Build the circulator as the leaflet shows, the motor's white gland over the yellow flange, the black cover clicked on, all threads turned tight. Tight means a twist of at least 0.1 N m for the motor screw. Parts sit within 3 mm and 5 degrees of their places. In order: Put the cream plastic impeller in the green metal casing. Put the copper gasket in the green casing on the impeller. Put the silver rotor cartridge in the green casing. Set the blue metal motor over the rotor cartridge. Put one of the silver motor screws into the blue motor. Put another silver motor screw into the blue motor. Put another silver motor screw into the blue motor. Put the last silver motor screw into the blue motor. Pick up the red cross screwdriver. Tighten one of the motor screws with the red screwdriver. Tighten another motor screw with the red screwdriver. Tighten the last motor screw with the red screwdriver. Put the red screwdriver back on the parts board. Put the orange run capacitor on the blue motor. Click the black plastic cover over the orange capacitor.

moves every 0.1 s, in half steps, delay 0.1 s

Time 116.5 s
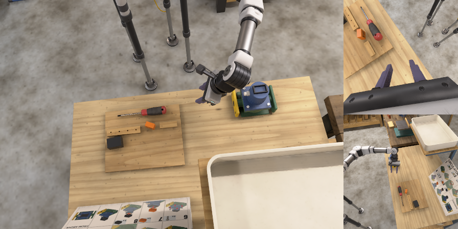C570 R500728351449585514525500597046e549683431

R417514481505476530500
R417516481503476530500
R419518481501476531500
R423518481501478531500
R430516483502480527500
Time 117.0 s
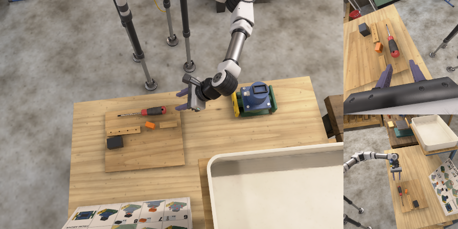C570 R479732346427568503505500600046e545697432

R439514485501482523500
R457510488499486517500
R472508492499490511500
R486504496500496506500
R496502499499498502500
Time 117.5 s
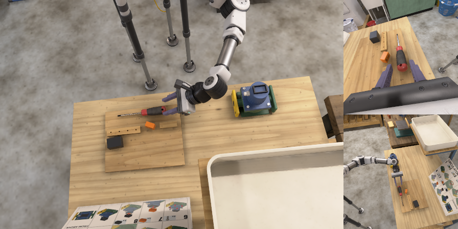C570 R469734343418558495494500600046e542705433

hold
hold
hold
R494508500
R487516500
R477528499
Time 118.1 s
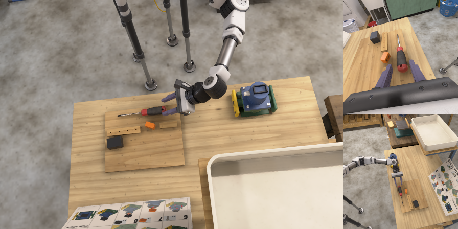C570 R468735343418557495494500600046e542706434

R472536498
R472536498
R479530500
R485520500500500500500
R492512500
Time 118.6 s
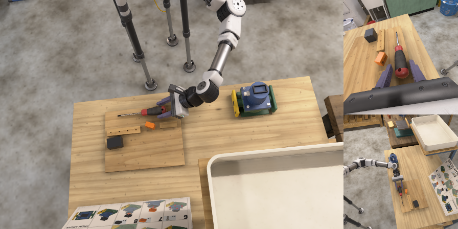C570 R462743343418557495494500600046e539710432

R496506499
hold
hold
R500500500500500500497
hold
hold
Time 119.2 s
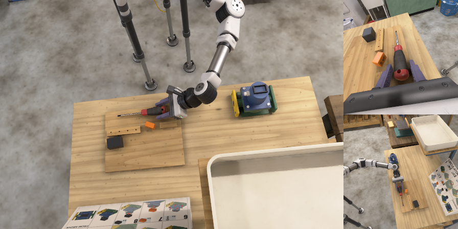C570 R461744343418557495494500600046e539710432

R500500500500500500497
hold
R500500500500500500497
hold
R500500500500500500497
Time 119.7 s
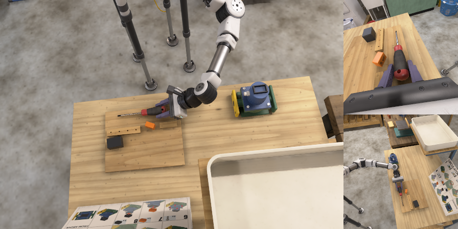C570 R461744343418557495494500600038e539710432

hold
R500500500500500500497
hold
R500502500500500500497
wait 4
R500492500501500498500
R500482500501500496500
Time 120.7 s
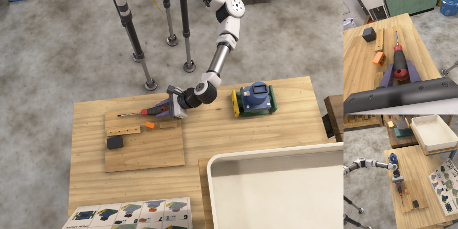C570 R461743343418558495494500600033e539710432

R500466500501500489500
R498456501501500481500
R496446499502500472500
R495446497502500466500
R496446499502500464500
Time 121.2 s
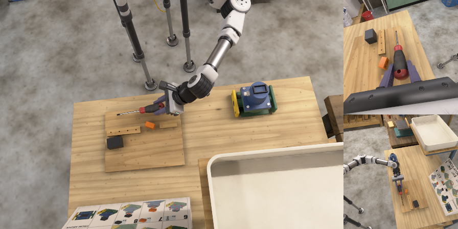C570 R461733343431572496494500600033e543696426

R496448499502500464500
R496450499504500463500
R496452499503500461500
R496454499503500461500
R496456499503500461500
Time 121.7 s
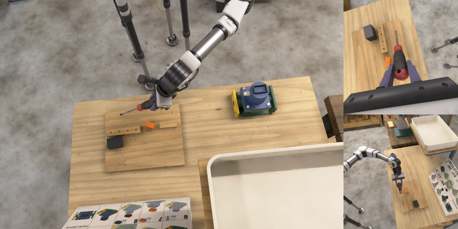C570 R460720343459591498494500600033e541672415

R496460499504502463500
R496462499504502463500
R496464501503500461500
R496466501501500462500
R496468499501500462500
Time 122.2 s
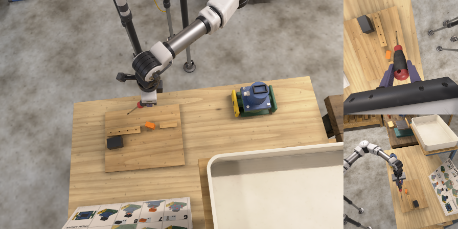C570 R459711343492600500494500600033e531653404

R496472499503500461500
R496476499503500461500
R496480499504500463500
R496482499504500463500
R496486499502500464500
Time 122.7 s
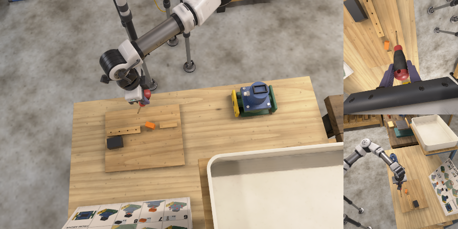C570 R458705343525597502494499600033e516641395

R496490499501500468500
R498498501501500475500
R498506501502500485500
R498514501500500494500
R498514501499500498500
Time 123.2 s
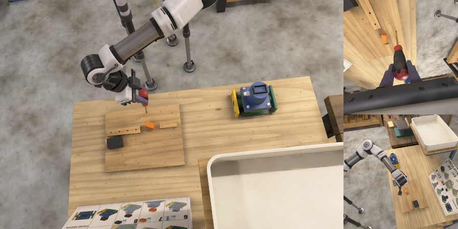C570 R457705343543590503494500600033e507638391

R500512500500500500500
R498512499500500506500
R496514499500500515500
R491514498499500523500
R489514499499500530500
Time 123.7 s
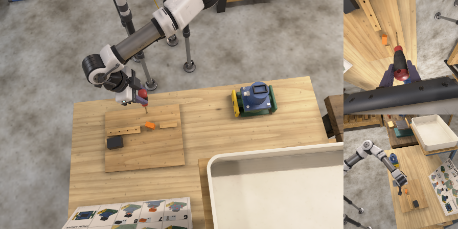C570 R456706343536593503494500600034e509639392

R487514498497500532500
R487516498498500534500
R487516498498500534500
R489516497497500532500
R489516499498500528500
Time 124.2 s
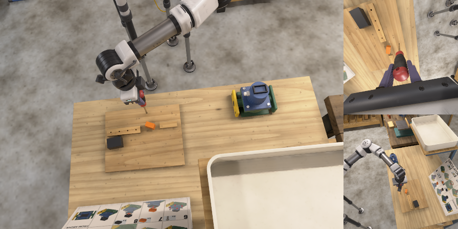C570 R453706343510599501494500600034e520645397

R491516498498500521500
hold
hold
R499514498501500502500
hold
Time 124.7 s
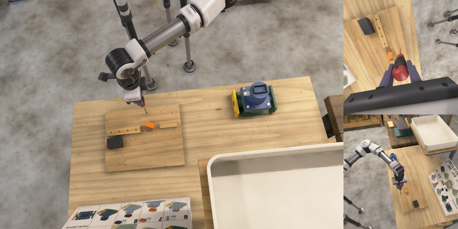C570 R452707343501600500494500600034e523647398

hold
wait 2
R498514499
R496520499
R494524500499500502500
hold
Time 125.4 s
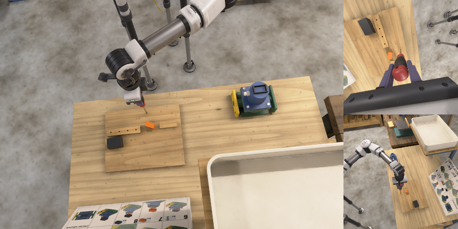C570 R451707342500600500494500600034e523648398

hold
hold
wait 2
R501508498500500500490
R501496498
R501484498
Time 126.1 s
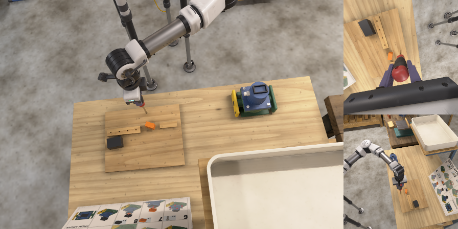C570 R451708342500600500494500600034e523648398

R502474501500496500500
R512470505500486500500
R525470505500472500500e515488516
R543470506500450500500
R557472510500432500500
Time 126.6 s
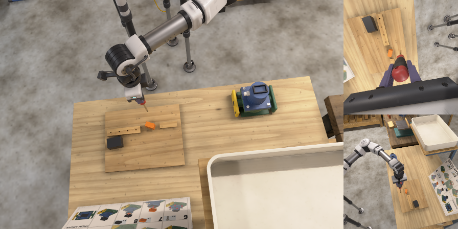C570 R454701343500600500480500598033e526645401

R569474513500418500500
R575474513500412500500
R579474512500408500500
R579476514500406500500
R579478514500406500500
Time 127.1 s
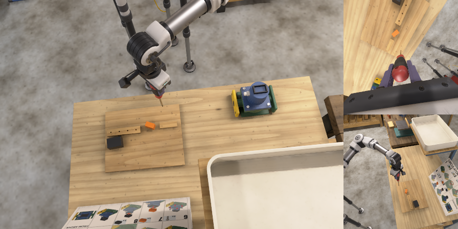C570 R473695346500600500419500558033e535637414

R581482513500408500500e535502548
R581484513500408500500e535508546
R581488513500406500500e530496550
R581486513500406500500
R582486515500406500500e525498547
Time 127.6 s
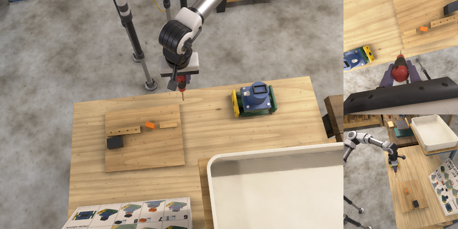C570 R493690349500600500402500479033e542635427

R584488514500408500500e525510542
R583490513500408500500e522504544
R583490513500406500500e513486544
R582490515500406500500e510484541
R582492515500406500500e515506535
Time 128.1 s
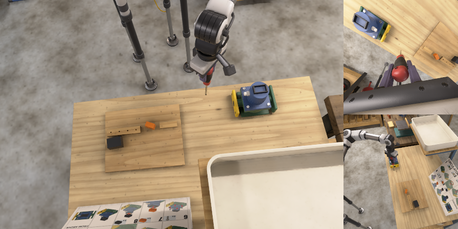C570 R514687352500600500449500414033e547634438

R582496515500408500500e516514533
R581500513500408500500e510500533
R582502515500408500500e505488530
R579504514500410500500
R572506512500416500500
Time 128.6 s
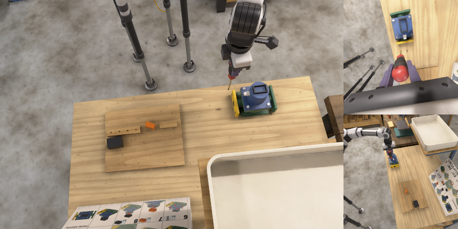C570 R535687356500600500528500404033e550634446

R559510509500432500500
R544514508500452500500
R526516505499472498500
R511514503499486498500
R502508501
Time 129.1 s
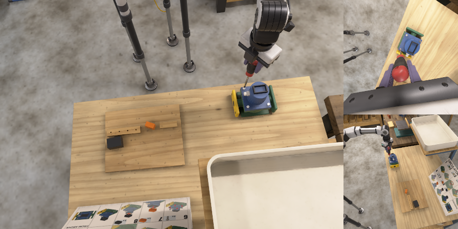C570 R547690358500600500568500427033e550634449

hold
hold
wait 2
R499502502501500502500
R497506503
R497508503
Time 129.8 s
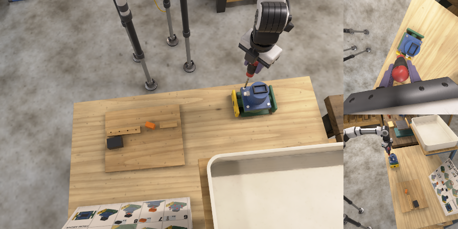C570 R547691358500600500569500427033e550634449

R498510501
R500508500
R500506500
hold
hold
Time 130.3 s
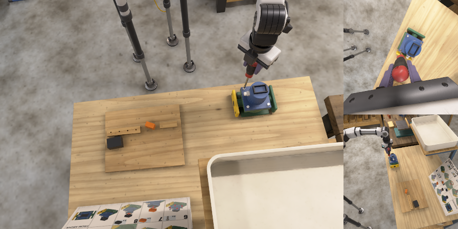C570 R547693358500600500569500427033e551635449

hold
R500504500501550502500
R500504500501598502500
R502504499502624499500
R502506499502628499500
R502506499500630500500
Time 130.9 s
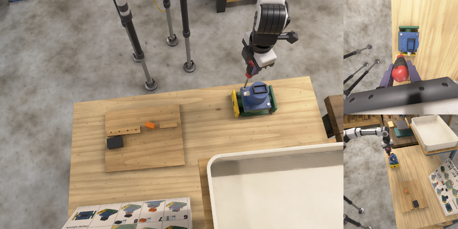C570 R547693358500600501511500401033e552639449

R502504499500628500500
R502504499500628500500
R501504498500628500500
R501504498500628500500e507530496
R499504498500628500500
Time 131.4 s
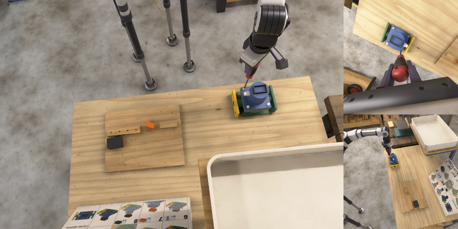C570 R547693358500600501415501447033e554645448

R499504498500628500500
R499504498500628500500
R499504498500628500500
R499504498500628500500
R498504499500628500500
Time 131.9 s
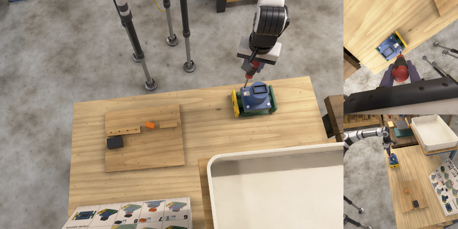C570 R547693358501600501416500554033e554649447

R498504499498628501500
R498504499501628502500
R499504498501628502500e501502502
R498504499501628502500e499494504
R498504501499628502500
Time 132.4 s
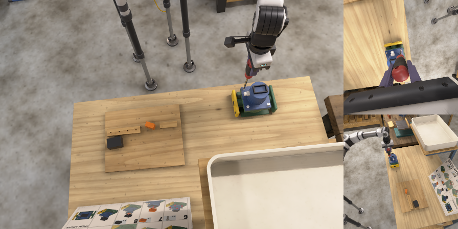C570 R547693358501600500511500599033e555650447

R498504501501628502500
R498504499501616502500
R498498499
R498492499499502502500
R498490499499440502500
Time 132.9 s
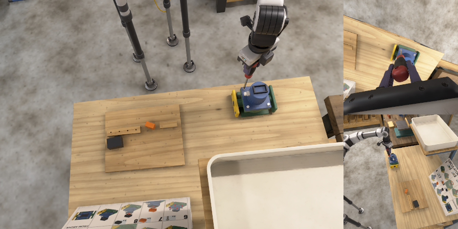C570 R547693358501600500581499558033e555652447

R498492499499398502500
R502498499500380500500
R504500499500376500500
R502500499498376501500
R500500500498376501500
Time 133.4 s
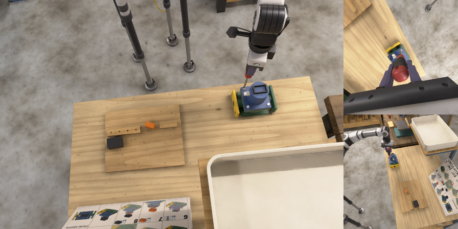C570 R547692358500600500503500600033e554648447

R501500502498376501500
R502498501500376500500
R502498501500376500500
R502500499498376501500
R500500500498376501500
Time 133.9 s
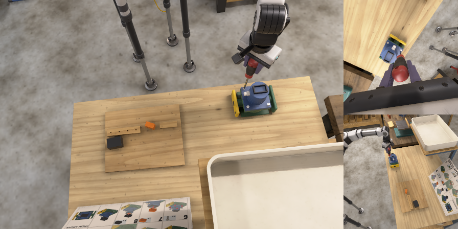C570 R547692358501600500413501549033e553642448

R501500502498376501500e498492501
R501498502500376500500
R501500502501378502500
R500498500498376501500
R500498500498376501500
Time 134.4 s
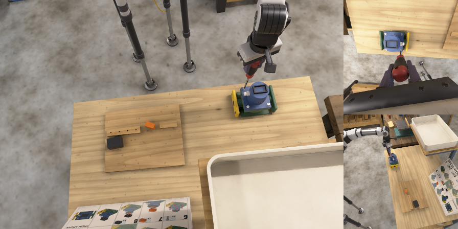C570 R547692358500600501416500446033e552638448

R499498502500376500500
R499500502500376500500e496486501
R498500501500376500500e500498500
R500500500498376501500e504510501
R500500500498376501500
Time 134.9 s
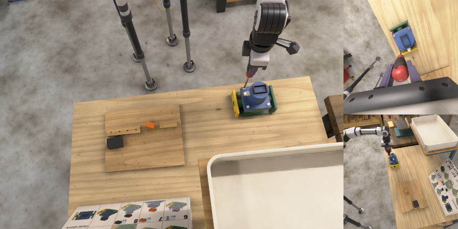C570 R547692358500600500510501400033e551636449

R498500501500384500500e496490501
R498506501501424502500
R500512500
hold
hold
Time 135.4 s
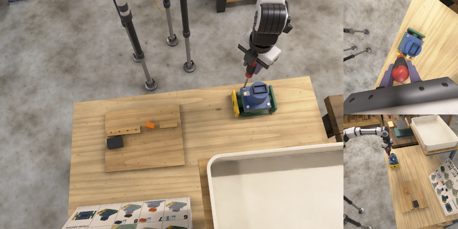C570 R547693358500600500569500427033e551635449

R498504501
hold
R498504501502508499500
R500504500502550499500
R502504499502596501500
